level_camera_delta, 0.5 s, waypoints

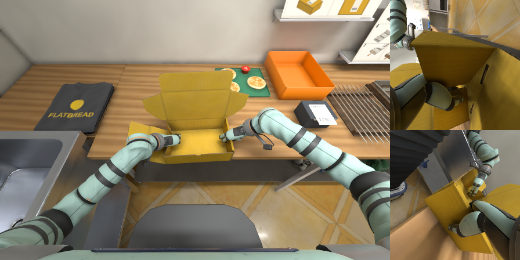R 146 573 339, -1 97 26, -100 0 -5, 3, tips 13 40 103, 17 55 104, 4 56 103. L -96 579 357, -8 74 67, -99 0 -11, 0, tips 15 -33 103, 18 -43 106, 3 -40 104. Base. Head 0 52. Camera 1426, 0 82 57, 100 0 0

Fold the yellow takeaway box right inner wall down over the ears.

R498499501500500500497t505531479i500485494m500493498 L496505502507501500500t503468480i497526485m502509494 B500500500
